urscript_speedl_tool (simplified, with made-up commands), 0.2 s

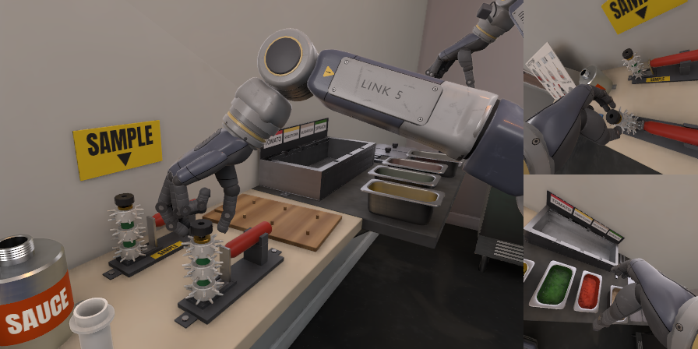R 505 35 921, 0 100 0, -61 0 79, 96, tips 15 -12 123, 21 106 124, 4 106 125, -13 107 122, -28 104 102. L -77 203 414, 0 100 -1, 100 0 5, 38, tips 15 -20 124, 24 -73 125, 6 -73 125, -10 -40 66, -21 -39 60. Base. Camera 1133, 1 30 95, 100 -2 0

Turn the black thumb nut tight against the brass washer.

right: speedl(in_tool([0.000, 0.000, 0.000, 0.00, 0.00, 0.00]), a=5)
right: rq_move(0)
right: set_thumb([0.000, 0.000, 0.000])
right: set_index([0.000, 0.000, 0.000])
right: set_middle([0.000, 0.000, 0.000])
right: set_ring([0.000, 0.000, 0.000])
right: set_little([0.000, 0.000, 0.000])
left: speedl(in_tool([0.006, -0.005, 0.002, -0.02, 0.00, -1.75]), a=5)
left: rq_move(154)
left: set_thumb([0.000, 0.000, 0.000])
left: set_index([0.000, 0.000, 0.000])
left: set_middle([0.000, 0.000, 0.000])
left: set_ring([0.000, 0.000, 0.000])
left: set_little([0.000, 0.000, 0.000])
set_base([0.000, 0.000, 0.00])
